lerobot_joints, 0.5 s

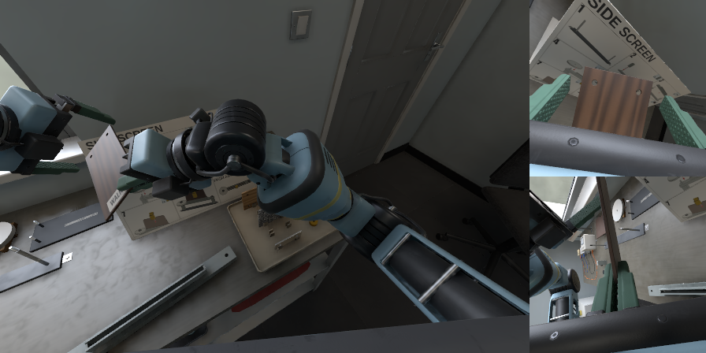R joints 82 -1 -52 109 -122 70 71, 405 195 321, 11 88 -46, 34 -47 -81, 3. L joints 86 66 -37 127 -113 86 96, 512 311 328, 68 -12 -72, 48 -67 57, 110. Torso joints 430. Base. Head -4 47. Camera 181 -6 559, 68 -5 -73, -7 -100 0
{"right_j1.pos": 81.7, "right_j2.pos": -0.7, "right_j3.pos": -52.1, "right_j4.pos": 109.2, "right_j5.pos": -121.8, "right_j6.pos": 69.7, "right_j7.pos": 70.6, "right_grip.pos": 3, "left_j1.pos": 85.8, "left_j2.pos": 66.2, "left_j3.pos": -37.3, "left_j4.pos": 127.2, "left_j5.pos": -113.3, "left_j6.pos": 85.5, "left_j7.pos": 95.9, "left_grip.pos": 100, "t1.pos": 429.7, "forward.pos": 0.0, "left.pos": 0.0, "turn_left.pos": 0.0, "pan.pos": -4.3, "tilt.pos": 46.6}

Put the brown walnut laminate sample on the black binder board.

{"right_j1.pos": 81.6, "right_j2.pos": -0.7, "right_j3.pos": -52.1, "right_j4.pos": 109.3, "right_j5.pos": -121.9, "right_j6.pos": 69.5, "right_j7.pos": 70.5, "right_grip.pos": 0, "left_j1.pos": 84.5, "left_j2.pos": 65.3, "left_j3.pos": -38.3, "left_j4.pos": 126.4, "left_j5.pos": -115.7, "left_j6.pos": 84.0, "left_j7.pos": 95.4, "left_grip.pos": 100, "t1.pos": 429.7, "forward.pos": -0.2, "left.pos": 0.0, "turn_left.pos": 0.0, "pan.pos": -4.3, "tilt.pos": 46.6}
